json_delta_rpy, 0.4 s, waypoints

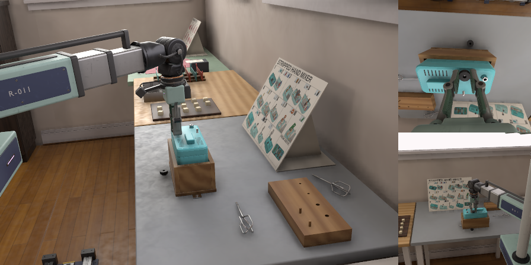R 564 308 155, 0 0 -100, -9 100 0, 23. Base. Camera 493 -791 562, 12 93 -36, 99 -14 -5

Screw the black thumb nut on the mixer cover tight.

{"arm": {"position": {"x": 0.0, "y": 0.1, "z": 0.1}, "rotation": {"roll": 0.0, "pitch": 0.0, "yaw": -53.8}, "grip": 0.13}}
